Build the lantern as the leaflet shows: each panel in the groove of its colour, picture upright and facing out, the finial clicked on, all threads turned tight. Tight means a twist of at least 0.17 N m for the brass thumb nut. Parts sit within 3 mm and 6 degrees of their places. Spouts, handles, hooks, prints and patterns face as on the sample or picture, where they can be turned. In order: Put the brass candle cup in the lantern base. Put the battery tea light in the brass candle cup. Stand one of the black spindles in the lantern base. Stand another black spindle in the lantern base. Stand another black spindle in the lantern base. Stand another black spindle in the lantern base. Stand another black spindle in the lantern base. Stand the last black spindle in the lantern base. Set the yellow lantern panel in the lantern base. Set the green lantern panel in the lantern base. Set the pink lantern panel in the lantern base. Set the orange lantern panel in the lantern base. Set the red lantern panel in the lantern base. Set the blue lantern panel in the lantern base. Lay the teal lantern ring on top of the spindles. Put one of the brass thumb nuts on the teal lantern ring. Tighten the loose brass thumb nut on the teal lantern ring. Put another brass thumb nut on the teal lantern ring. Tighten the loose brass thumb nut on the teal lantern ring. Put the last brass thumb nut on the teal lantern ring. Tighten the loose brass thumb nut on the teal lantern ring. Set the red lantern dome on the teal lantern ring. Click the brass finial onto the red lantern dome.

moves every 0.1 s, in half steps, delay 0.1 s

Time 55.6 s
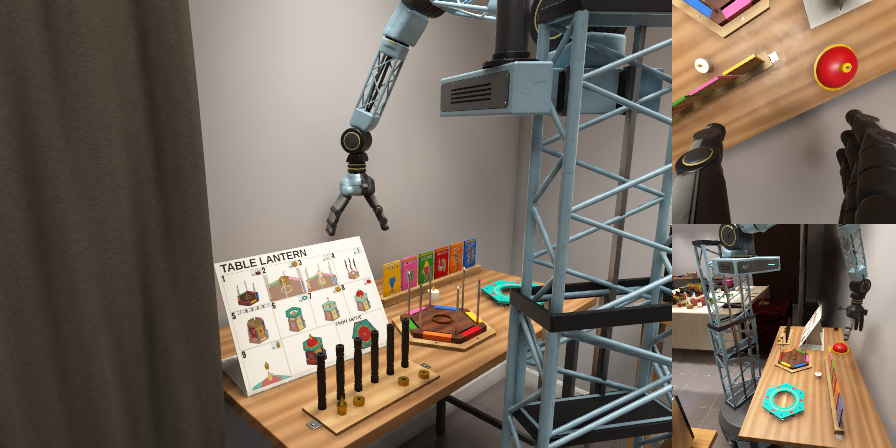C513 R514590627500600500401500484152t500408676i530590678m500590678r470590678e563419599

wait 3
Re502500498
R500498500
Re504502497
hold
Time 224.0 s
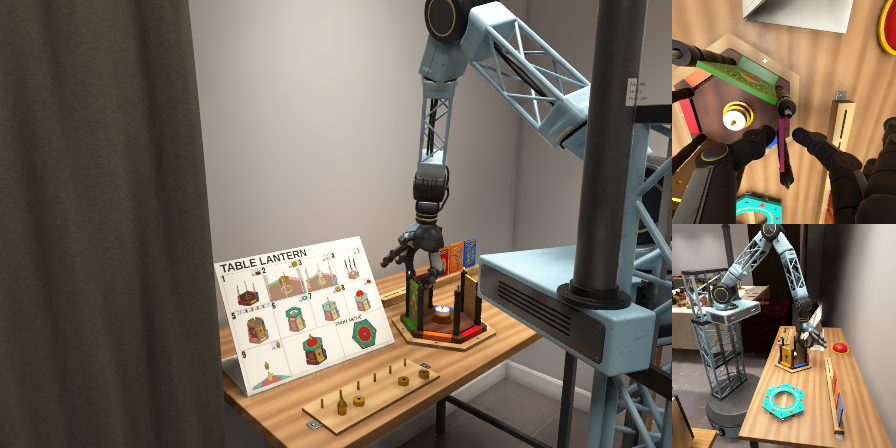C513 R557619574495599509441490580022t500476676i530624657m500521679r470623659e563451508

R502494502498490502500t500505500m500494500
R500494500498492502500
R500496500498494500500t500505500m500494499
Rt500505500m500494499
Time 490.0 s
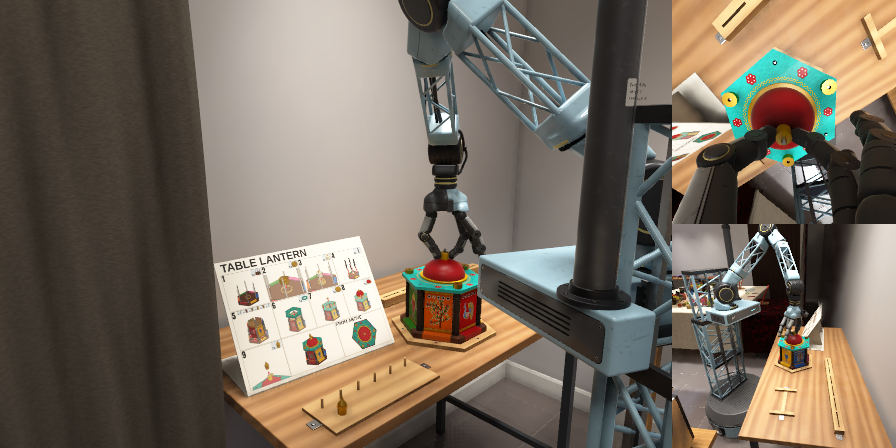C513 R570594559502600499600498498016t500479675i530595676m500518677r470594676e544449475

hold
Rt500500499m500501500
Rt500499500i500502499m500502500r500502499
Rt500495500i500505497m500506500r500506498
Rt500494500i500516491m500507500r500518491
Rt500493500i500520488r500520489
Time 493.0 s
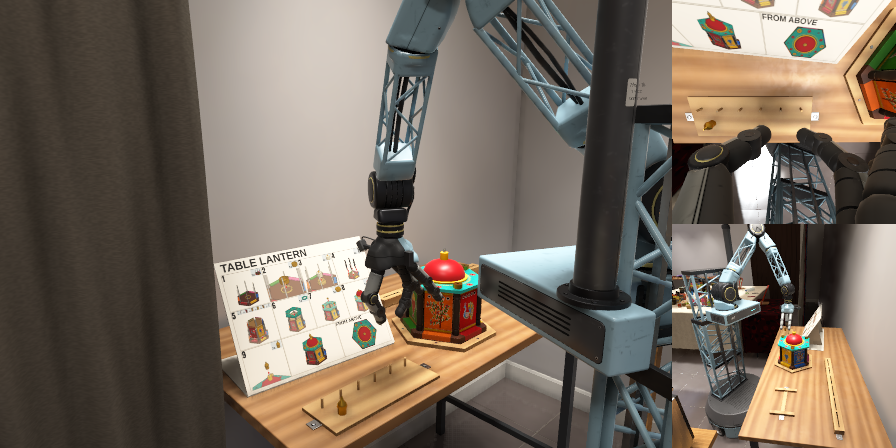C513 R525612496501600500579499562033t500471675i530625657m500527678r470624657e542446436

R437544413500474502500e477526461
R437542413500474502500e475530457
R435542413500474502500e475532457
R440542418498476502500e477532461
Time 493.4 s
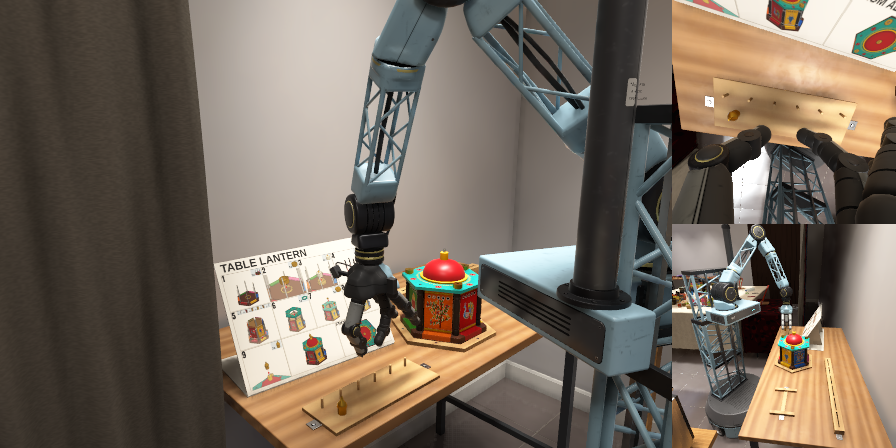C513 R512621479501600501567499575033t500471675i530625657m500527678r470624657e537451427

R445538424500478502500
R454532438500482502500
R466522453500486502500
R479512473
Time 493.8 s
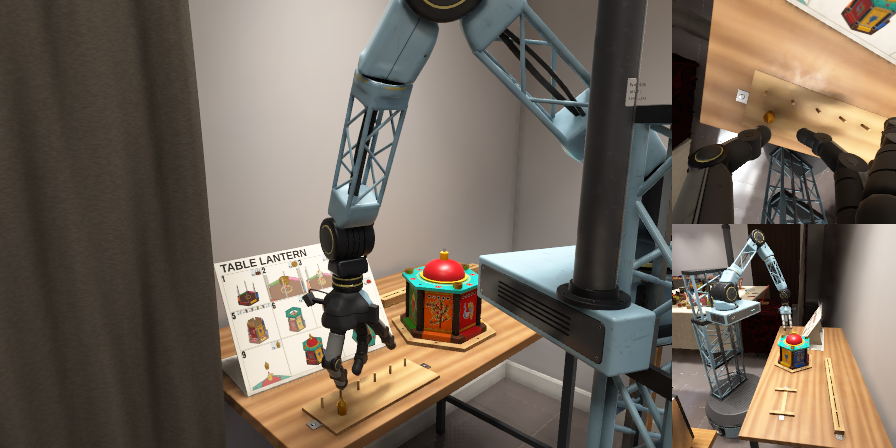C513 R501629464501600501554499584033t500471675i530625657m500527678r470624657e533458418

hold
hold
hold
hold
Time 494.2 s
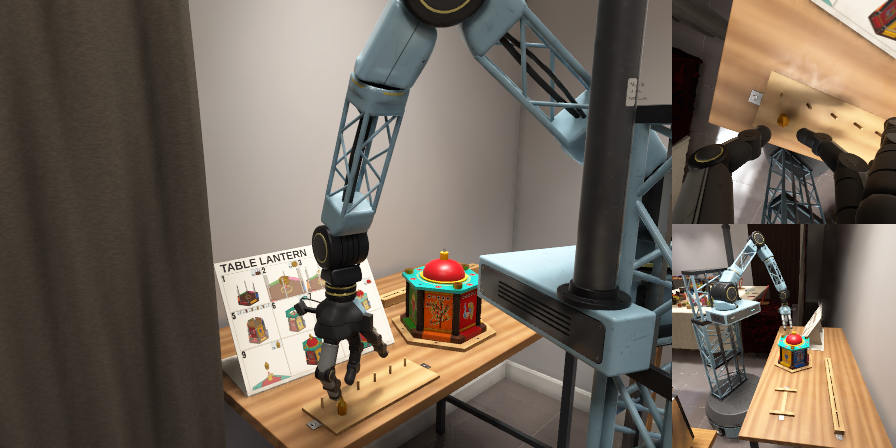C513 R498630460500600500552500586033t500471675i530625657m500527678r470624657e532459417

hold
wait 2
R500514500
R498528500498498500500
R498538500
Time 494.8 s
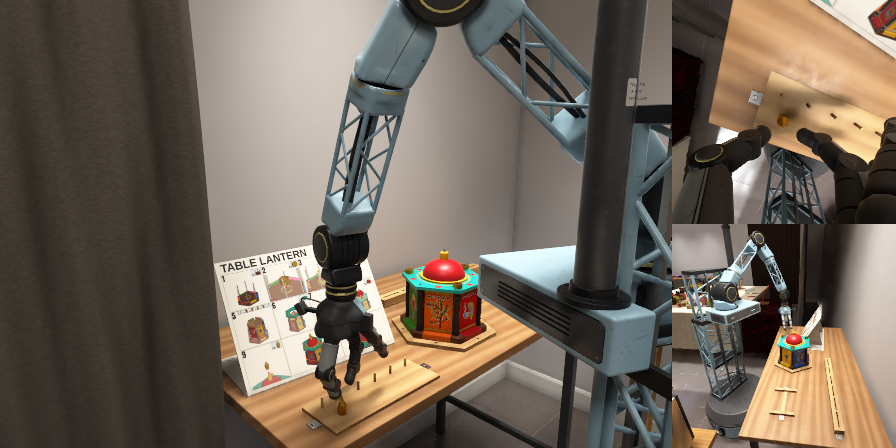C513 R498631460500600500552500586033t500471675i530625657m500527678r470624657e531459417

R498536500t500501500m500499500
R502534500t500504500m500495500
R502530500t500508500m500492500
R500518502t500510500m500489500
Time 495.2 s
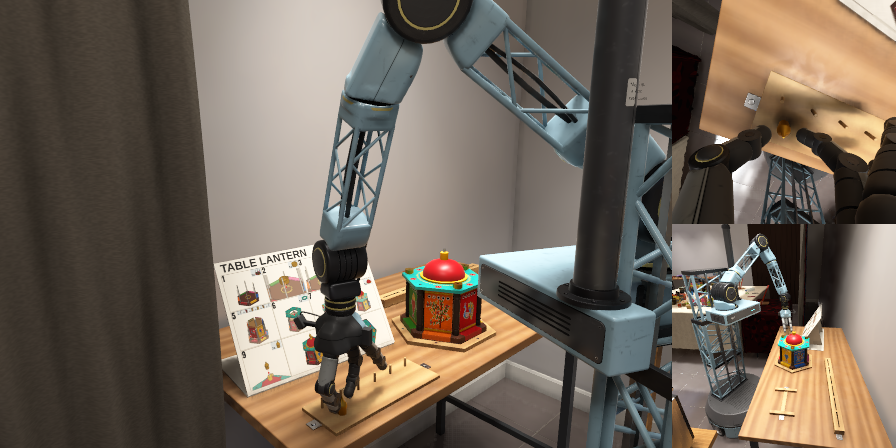C513 R498638460500600499551500586031t500471675i530625657m500526678r470624657e527464421

R500506500t500505500m500497500
Rt500502499i500498502m500496498r500498502
Rt500504498i500494505m500491496r500493506
Rt500507497i500493506m500486494
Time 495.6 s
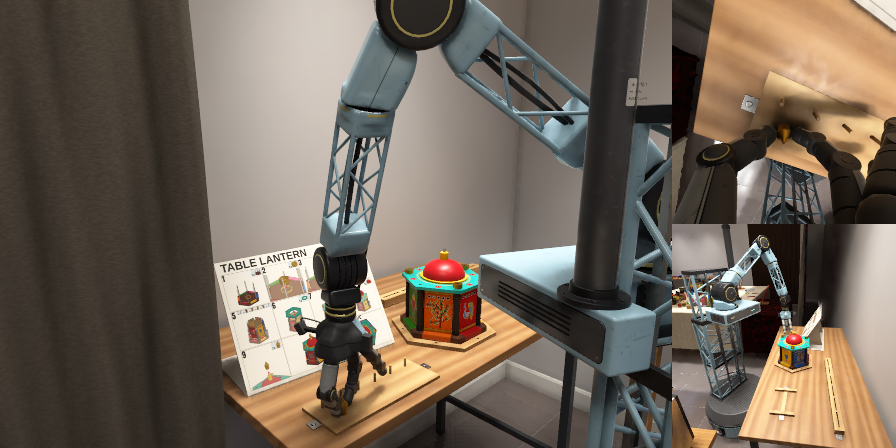C513 R498641460500600499551500586019t500478676i530625657m500520678r470624657e525466423

Ri500493506r500492506
Rt500508497i500492506m500488496r500492506
Rt500509497i500492506m500489497r500492506
Ri500492506r500492505
